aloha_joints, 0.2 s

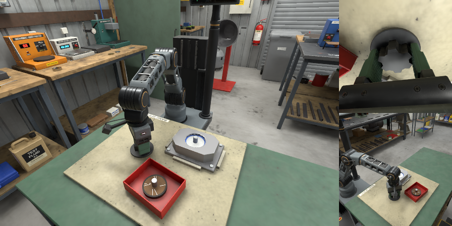R joints -15 25 76 0 79 -131, 546 129 37, 0 0 -100, -56 -83 0, 51. Torso joints 291. Base. Camera 873 452 454, -72 -44 -54, -51 86 -3
[-0.260, 0.437, 1.325, -0.001, 1.376, -2.289, 0.54, 0.291, 0.000, 0.000, 0.000]

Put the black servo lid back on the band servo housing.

[-0.260, 0.437, 1.325, -0.002, 1.376, -2.289, 0.43, 0.292, 0.000, 0.000, 0.000]
